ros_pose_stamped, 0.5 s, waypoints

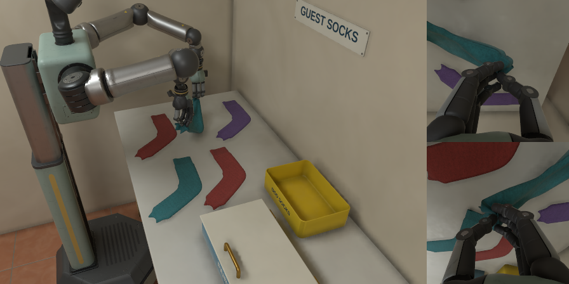R 469 -14 139, 1 0 -100, 88 48 1, 0, tips 0 -10 145, 23 -2 145, 0 8 148, -23 -2 145. L 610 209 139, -1 -1 -100, 11 99 -1, 0, tips 0 7 144, 23 1 145, 0 -9 149, -23 1 145. Base. Camera 121 -1355 1017, 28 76 -58, 94 -35 -1
right_pose: {position: {x: 0.4693, y: -0.0138, z: 0.1388}, orientation: {x: 0.512, y: 0.859, z: 0.001, w: 0.004}}
right_gripper: {position: 0.0000}
right_thumb: {thumb_x: 0.0000, thumb_y: -0.0097, thumb_z: 0.1451}
right_index: {index_x: 0.0230, index_y: -0.0016, index_z: 0.1450}
right_middle: {middle_x: 0.0000, middle_y: 0.0078, middle_z: 0.1484}
right_ring: {ring_x: -0.0230, ring_y: -0.0016, ring_z: 0.1450}
left_pose: {position: {x: 0.6100, y: 0.2087, z: 0.1387}, orientation: {x: -0.055, y: -0.998, z: 0.003, w: 0.003}}
left_gripper: {position: 0.0000}
left_thumb: {thumb_x: 0.0000, thumb_y: 0.0067, thumb_z: 0.1442}
left_index: {index_x: 0.0230, index_y: 0.0013, index_z: 0.1449}
left_middle: {middle_x: 0.0000, middle_y: -0.0088, middle_z: 0.1493}
left_ring: {ring_x: -0.0230, ring_y: 0.0013, ring_z: 0.1450}
base: {forward: 0.0000, left: 0.0000, turn_left: 0.000}

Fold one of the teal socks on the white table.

right_pose: {position: {x: 0.4692, y: -0.0140, z: 0.1388}, orientation: {x: 0.512, y: 0.859, z: 0.001, w: 0.004}}
right_thumb: {thumb_x: 0.0000, thumb_y: -0.0009, thumb_z: 0.1414}
right_index: {index_x: 0.0230, index_y: -0.0010, index_z: 0.1451}
right_middle: {middle_x: 0.0000, middle_y: -0.0026, middle_z: 0.1443}
right_ring: {ring_x: -0.0230, ring_y: -0.0019, ring_z: 0.1449}
left_pose: {position: {x: 0.6099, y: 0.2085, z: 0.1388}, orientation: {x: -0.055, y: -0.998, z: 0.003, w: 0.003}}
left_thumb: {thumb_x: 0.0000, thumb_y: 0.0005, thumb_z: 0.1418}
left_index: {index_x: 0.0230, index_y: 0.0014, index_z: 0.1449}
left_middle: {middle_x: 0.0000, middle_y: 0.0017, middle_z: 0.1452}
left_ring: {ring_x: -0.0230, ring_y: 0.0014, ring_z: 0.1450}
base: {forward: -0.0262, left: -0.0594, turn_left: -0.002}
